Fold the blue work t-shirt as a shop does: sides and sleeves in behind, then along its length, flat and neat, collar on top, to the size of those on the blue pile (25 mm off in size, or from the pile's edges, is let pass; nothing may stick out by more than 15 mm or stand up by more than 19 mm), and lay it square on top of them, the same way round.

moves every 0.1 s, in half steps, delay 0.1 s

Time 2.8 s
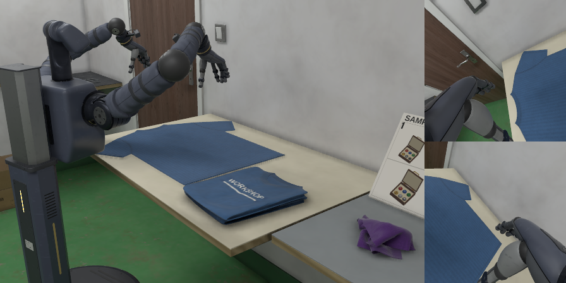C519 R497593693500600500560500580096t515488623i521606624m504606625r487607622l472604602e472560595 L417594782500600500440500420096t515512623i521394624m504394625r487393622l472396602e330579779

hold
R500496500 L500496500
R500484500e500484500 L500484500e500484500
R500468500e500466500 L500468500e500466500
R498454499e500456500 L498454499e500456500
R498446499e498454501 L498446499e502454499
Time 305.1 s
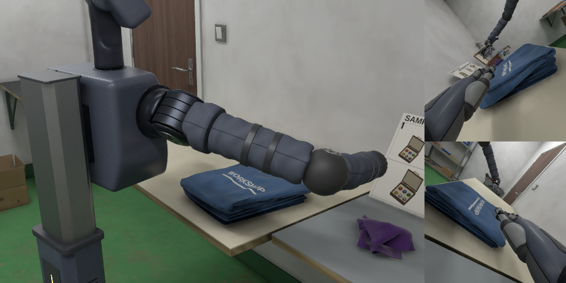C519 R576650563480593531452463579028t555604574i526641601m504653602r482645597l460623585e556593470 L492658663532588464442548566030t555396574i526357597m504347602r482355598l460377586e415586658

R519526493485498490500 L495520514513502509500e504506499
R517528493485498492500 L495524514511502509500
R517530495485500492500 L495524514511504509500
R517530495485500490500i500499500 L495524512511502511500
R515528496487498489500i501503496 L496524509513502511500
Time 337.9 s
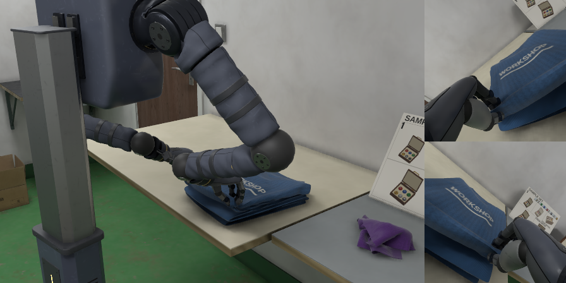C519 R513652566527594519576467556003t513534624i518551625m503553626r487548622l472549609e533587487 L482653608527594519424533444004t516468625i524450626m503448626r487452622l472451610e374595608

R513462511497500505500e521482502 L513460509497500505500
R516460512497500505500e524482506 L515458510497500505500
R518458512497500505500e524482504 L516458512497500505500
R518454514497500505500 L516456514497500505500
R519454516495498504500 L518454514497500505500e521492525
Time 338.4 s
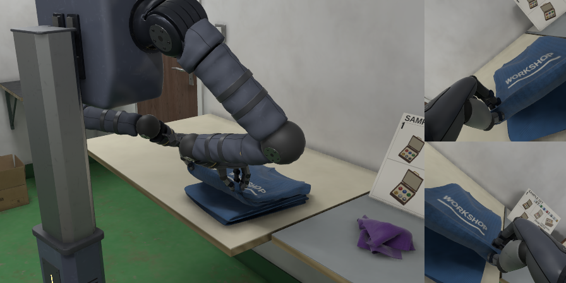C519 R517641569522596517578472557003t513534624i518551625m503553626r487548622l472549609e539582487 L485642611522596517423528443004t516468625i524450626m504448626r487452622l472451610e378594614

R518454514495498504500 L518454514497500503500e525492524
R520454513497500503500 L518454514497498503500e524494520
R521454515497500505500 L518454514497498505500
R519454518 L518452514497500505500
R521452517499498502500 L519452516497500503500
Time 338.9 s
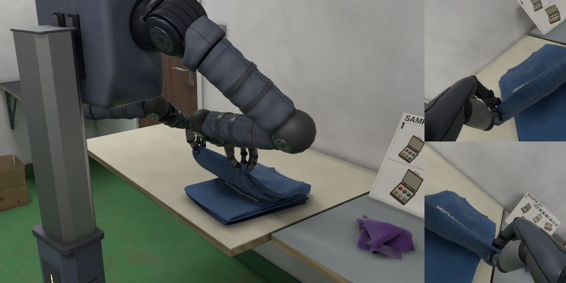C519 R522628573518597513578477558003t513534624i518551625m503553626r487548622l472549609e544577489 L490629615518597514422523442004t516468625i524450626m504448626r487452622l472451610e385593619

R524450518497498503500 L521450517497498503500
R524450520497498503500 L524448518497498503500
R524450520497498505500e523474515 L524448518497498503500
R526448520e523472516 L522450521499498504500i496512495
R526448520499500502500e521474515 L522450519499498504500
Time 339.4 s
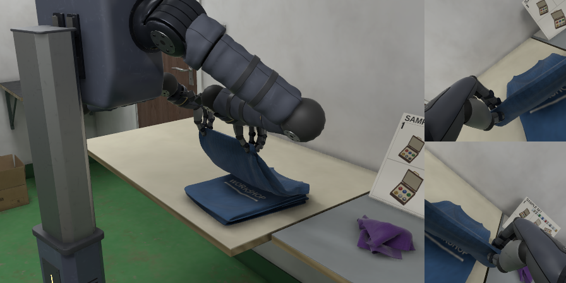C519 R528615579515598511578481560003t513533624i518551625m503553626r487548622l472549609e550570492 L496615620515598511422519440004t516468625i524450626m504448626r487452622l472451610e396591624

R524450520497498503500 L522448519
R524450520 L521450517499498502500i497512495
R522452519499498502500 L519454518497498503500e537482521
R519456518 L519456516
R519456518 L517456516500498500500
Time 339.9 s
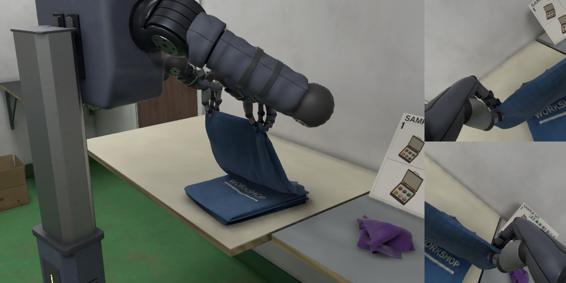C519 R535601584512599510577484562003t514533625i518551625m503552626r487548622l472549609e554564496 L502601625512599510423515438004t515469625i522451625m504448626r487452622l472451610e406587629

R519456518498498501500 L514456515500498500500
R519456518 L514456515498498501500
R519456518500498500500 L514456515
R517458518501498502500 L514458515501498502500
R517458518501498502500e512474513 L514458515501496502500
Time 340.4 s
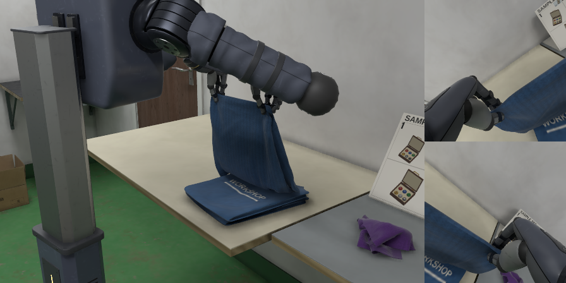C519 R540589589511599509576485563003t514533625i518551625m503552626r487548622l472549609e557559500 L506589629511599509424515437004t515469625i522451625m504448626r487452622l472451610e415583632

R517460516500496500500 L512460515
R514462515 L512460513500498500500
R512464515498498501500 L509462512500498500500
R512466515 L508466512500496500500
R510468514500498500500 L507470511
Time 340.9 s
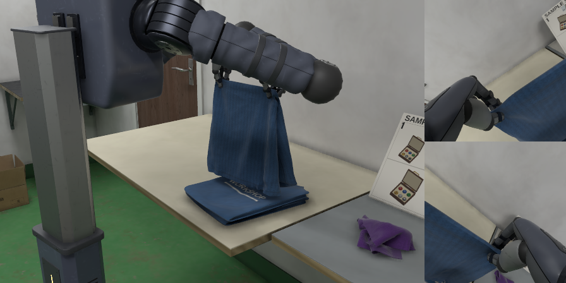C519 R544579594511599509575486565003t514533625i518551625m503552626r487548622l472549609e559553505 L510579633510599510425514435004t515469625i522451625m504448626r487452622l472451610e423578635

R509472510 L506474509
R508476508500498500500 L504476507500498500500
R506478507 L502478506
R504480507500498500500 L502480506
R502482508 L502482506500498500500
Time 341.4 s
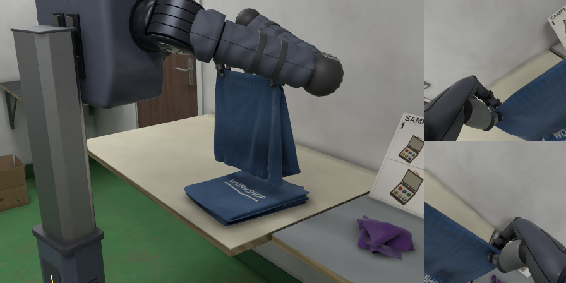C519 R547572596510599509574487566003t514533625i518551625m503552625r487548622l472549609e560551507 L511572635510599509427514434004t515469625i522451625m504448626r487452622l472451610e427575636

R502484508502498499500 L502484506
R502488506 L501488504
R501494502 L499492502
hold
hold
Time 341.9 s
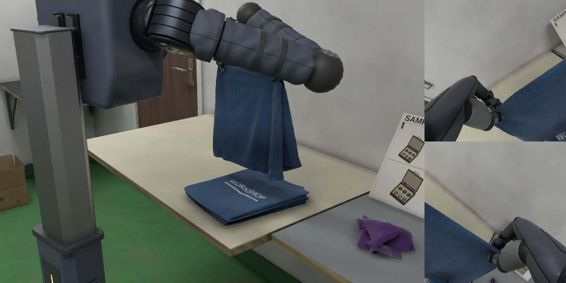C519 R547569598510599509573486567003t514533625i518551625m503552625r487548622l472549609e560550508 L511569636510599509427514433004t515469625i522451625m504448626r487452622l472451610e428573637

hold
hold
hold
hold
hold
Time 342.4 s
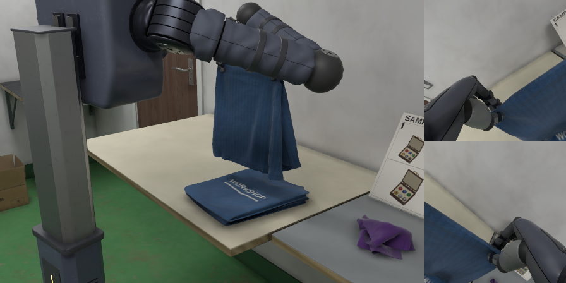C519 R547569598510599510573486567003t514533625i518551625m503552625r487548622l472549609e560550508 L511569636510599509427514433004t515469625i522451625m504448626r487452622l472451610e428573637

R500498500
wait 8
B500500503
B500500509
B500500516
B500500523
R498500501498500501500 B500500529
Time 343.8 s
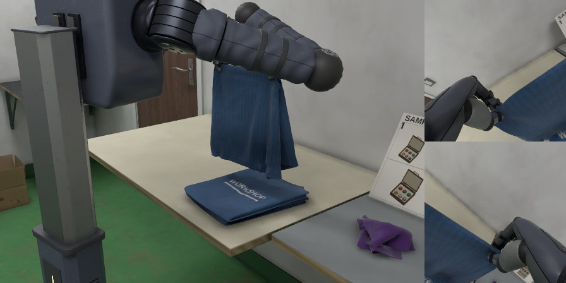C519 R544569603510599510570486570003t514533625i518551625m503552625r487548621l472549609e561550514 L507569640509599510430514430004t515469625i522451625m504448626r487452622l472451610e423573636

R498500501 B500500535
R499498502 B500500540
L498500501 B500500546
B500500551
B500500556
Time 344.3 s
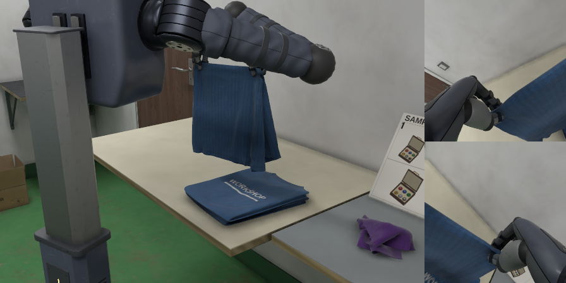C519 R530569621508599511558487581003t514533625i518551625m503552625r487548621l472549609e561550536 L487569651508599511443514419004t514469625i522451625m504448626r487452622l472451610e405573634

L496498501 B500500561
L496498501500498500500 B500500565
R496498499 B500500569
B500500572
B500500575
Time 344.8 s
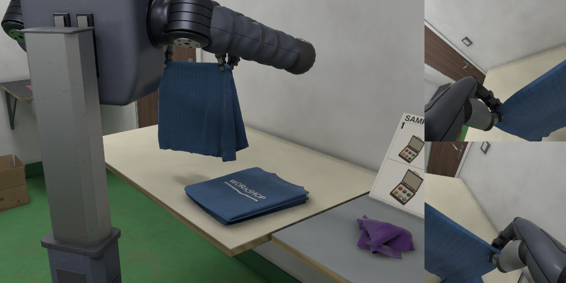C519 R502569643505599512535487593003t514533625i518551625m503552625r487548621l472549609e554550570 L453569662504599513466513407004t514469625i522451625m504448626r487452622l472451610e379573624

R500500500 B500500578
B500500580
R499500498500498500500 B500500582
B500500583
R499498498 B500500583
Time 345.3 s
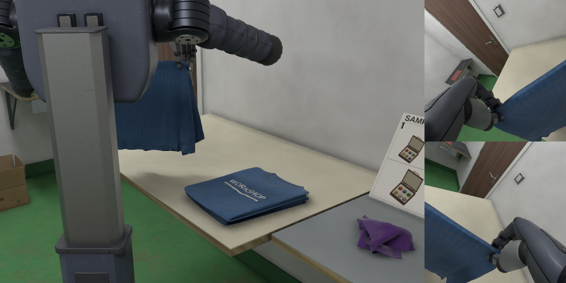C519 R463569660501599513504487599003t515533625i518551625m503552625r487548621l472549609e535550606 L410569663500599513496513401004t513469625i522451625m504448626r487452622l472451610e351573604

B500500583
B500500583
B500500582
B500500581
B500500579
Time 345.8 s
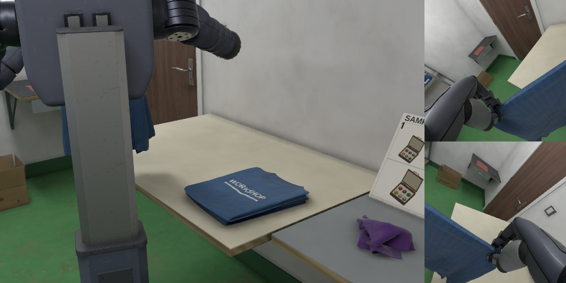C519 R419569664497599513473487595003t515533625i518551625m503552625r487548621l472549609e505550635 L368569650496599513527513405004t513469625i522451625m504448626r487452622l472451610e330573576

B500500576
B500500573
B500500570
B500500566
B500500562
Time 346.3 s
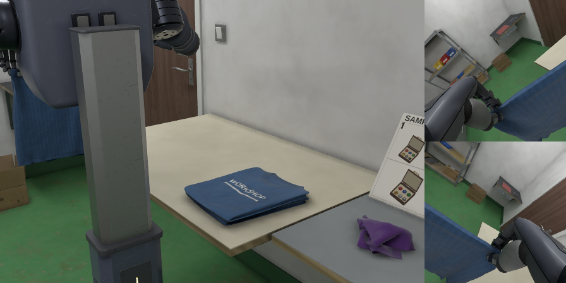C519 R381569656493599511448487584003t515533625i518551625m503552625r487548621l472549609e472550651 L337569628493599511552513416004t513468625i522451625m504448626r487452622l472451610e321573546

B500500557
B500500552
B500500547
B500500541
R504498501 L502500501 B500500535
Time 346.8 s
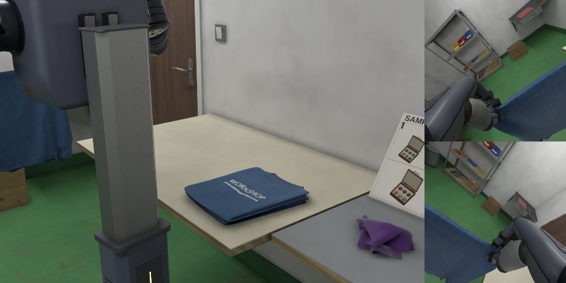C519 R357569644491599510432487572003t516533625i518551626m503552625r487548621l472549609e447550657 L319569608491599510568514428004t512468625i522451625m504448626r487452622l472451610e319573525

B500500530
R502500501 B500500524
L502498499 B500500517
R502500501500502500500 L502498501 B500500511
hold
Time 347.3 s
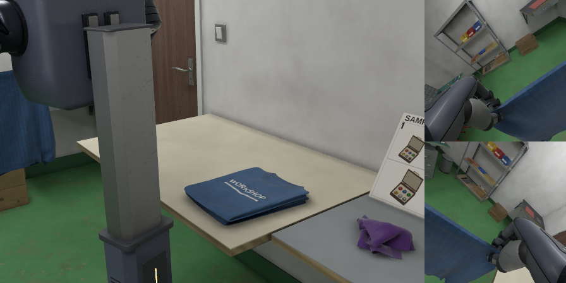C519 R348569638491599509427487567003t516533625i518551626m503552625r487548621l472549609e436550658 L313569599490599509573514434004t512468625i522451625m504448626r487452622l472451610e320573516

B503500501
B508500499
B514500499
B520500499
B526500500
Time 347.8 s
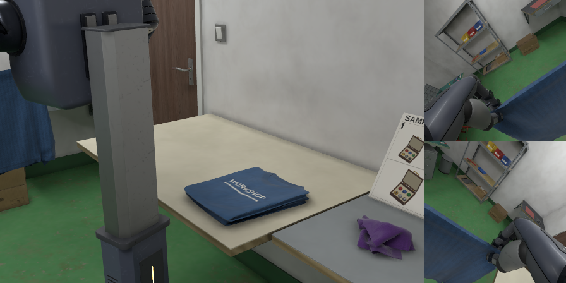C519 R344568641490599509427486567003t516533625i518551626m503552625r487548621l472549609e431550662 L309568602489599509574514434004t512468625i522451625m504448626r487452622l472451610e315573520

B531500500
B537500500
B542500500
B546500500
B551500500
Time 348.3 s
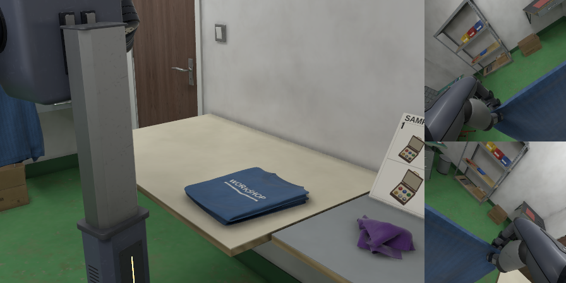C519 R327569654490599509427487567003t516533625i518551626m503552625r487548621l472549609e415550675 L292569615490599509574514434004t512468625i522451625m504448626r487452622l472451610e298573533

B555500500
B558500500
B561500499
B564500499
B566500500
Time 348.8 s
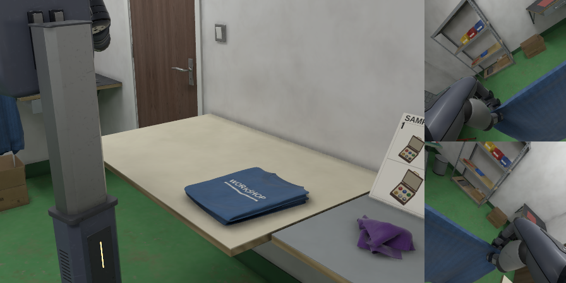C519 R301569675490599509427487567003t516533625i518551626m503552625r487548621l472549609e389550695 L266569636490599509573514434004t512468625i522451625m504448626r487452622l472451610e272573553

B568500500
B569500500
B569500500
B569500500
B569500500
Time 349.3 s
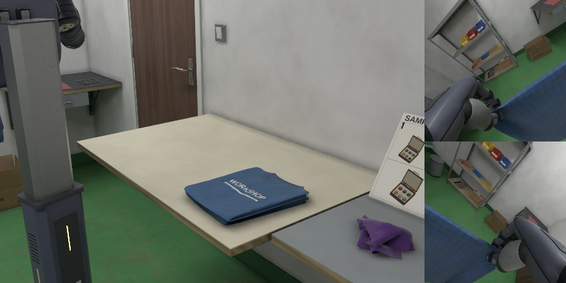C519 R270569698491599509427487567003t516533625i518551626m503552625r487548621l472549609e358550719 L235569660490599509573513434004t512468625i522451625m504448626r487452622l472451610e242573577

B568500499
B566500499
B563500500
B561500500
B558500500
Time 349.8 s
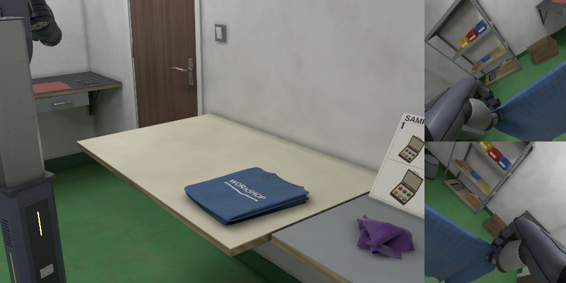C519 R242569721491599509427487567003t516533625i518551626m503552625r487548621l472549609e330550741 L206569682490599509573513433004t512468625i522451625m504448626r487452622l472451610e213573599

B554500500
B550500500
B546500500
L503498497 B542500500
B537500500
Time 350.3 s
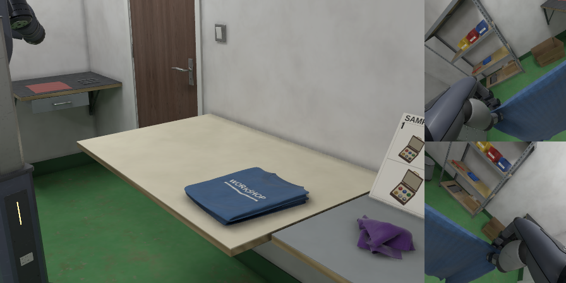C519 R220569738491599509427487567003t516533625i518551626m503552625r487548621l472549609e309550758 L185569699490599509573513433004t512468625i522451625m504448626r487452622l472451610e192573616

B531500500
B525500500
B520500500
B514500500
B508500500
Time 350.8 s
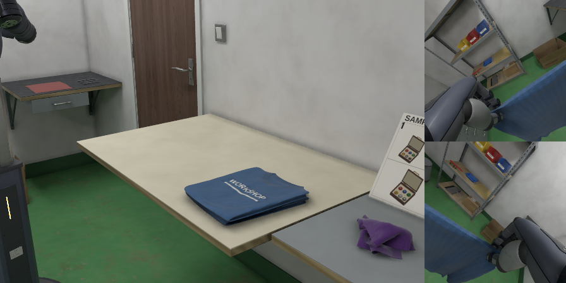C519 R210569746491599509427487567003t516533625i518551626m503552625r487548621l472549609e298550766 L175569707490599509573513433004t512468625i522451625m504448626r487452622l472451610e182573624

B502500499
B500500495
B499500490
B500500484
B500500478
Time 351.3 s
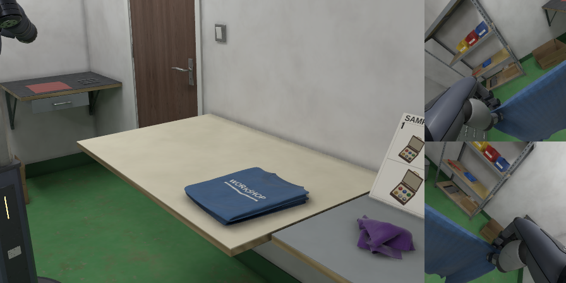C519 R213569748491599510429487569003t516533625i518551626m503552625r487548621l472549609e301550766 L177569710490599509571514431004t512468625i522451625m504448626r487452622l472451610e181573627

R501500504 L499500504500502500500 B500500472
L501500502 B500500467
B500500462
B500500456
L502498499 B500500451
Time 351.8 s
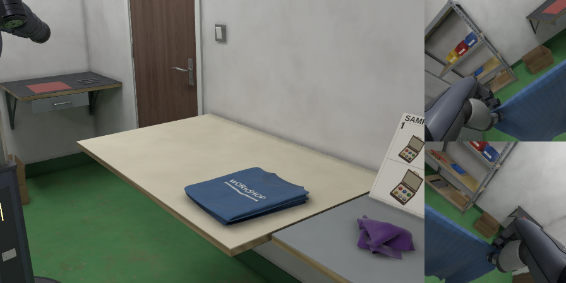C519 R229569758492599511439487578003t516533625i518551626m503552625r487548621l472549609e319550763 L188569725491599511561514422004t513468625i522451625m504448626r487452622l472451610e181573642

R502500501 B500500447
L502500501 B500500443
B500500439
B500500435
B500500431
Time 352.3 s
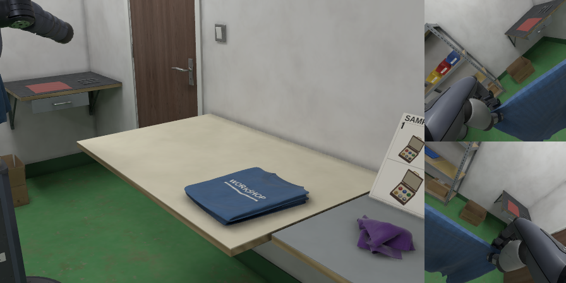C519 R259569769495599512458487590003t515533625i518551625m503552625r487548621l472549609e348550753 L211569746494599512542514410004t513468625i522451625m504449626r487452622l472451610e186573667

B500500428
B500500425
B500500423
L502498499 B500500421
R501498498 Le494496502 B500500419
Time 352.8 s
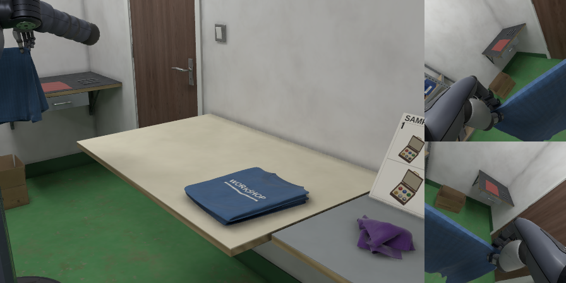C519 R299569772498599513486487598003t515533625i518551625m503552625r487548621l472549609e380550732 L247569764498599513514513402004t514468625i522451625m504449626r487452622l472451610e200573696

B500500417
R501498498 B500500416
B500500416
B500500416
B500500416
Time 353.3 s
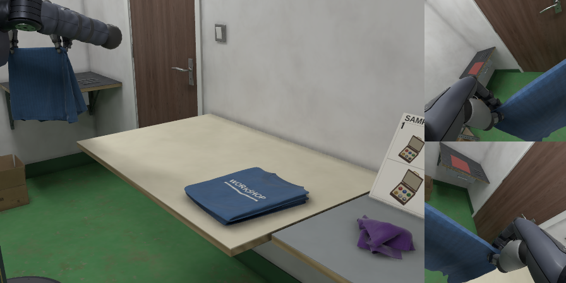C519 R343569762503599513518487597003t514533625i518551625m503552625r487548621l472549609e407550698 L291569772502599513482513403004t515468625i522451625m504449626r487452622l472451610e224573722

B500500416
B500500418
B500500420
B500500422
B500500423
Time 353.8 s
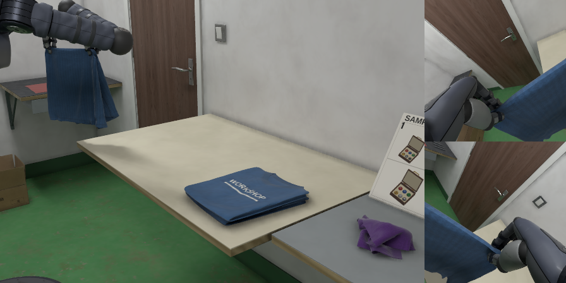C519 R380569740507599512547487587003t514534624i518551625m503552625r487548621l472549609e421550659 L334569765506599512453514413004t515468625i522451625m504449626r487452622l472451610e254573739

Lm501508497 B500500426
B500500430
B500500433
Lt501474491i498512495 B500500437
B500500441
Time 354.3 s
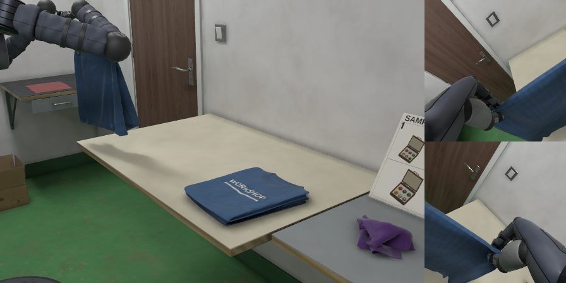C519 R405569712509599509569487571003t513534624i518551625m503552625r487548621l472549609e423550624 L367569748509599510431514429003t516469626i522451625m505450626r487452622l472451610e283573745

B500500445
L496500501 B500500450
R499500502 Lt501474491 B500500455
B500500460
B500500465
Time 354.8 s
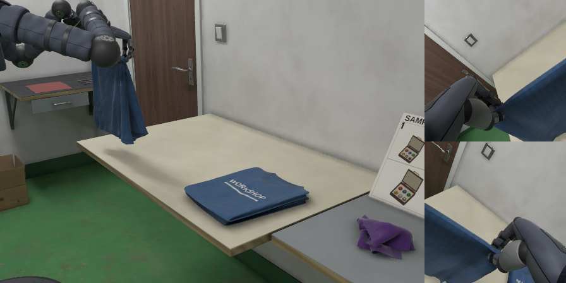C519 R417569690511599507581487557003t513534624i518551625m503552625r487548621l472549609e419550599 L387569732511599508419514443003t517469626i524451625m505449626r487452622l472451610e304573744

R498498501 B500500470
B500500476
L499498502 B500500481
B500500487
R499500502 B500500493
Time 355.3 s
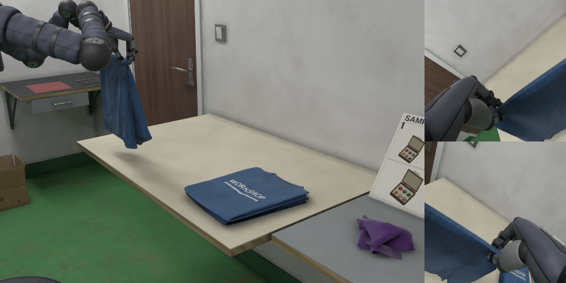C519 R422569678512599507586487550003t513534624i518551625m503552625r487548621l472549609e415550588 L395569724512599507414514450003t517469626i524451625m505449626r487452622l472451610e313573743

hold
hold
hold
hold
hold
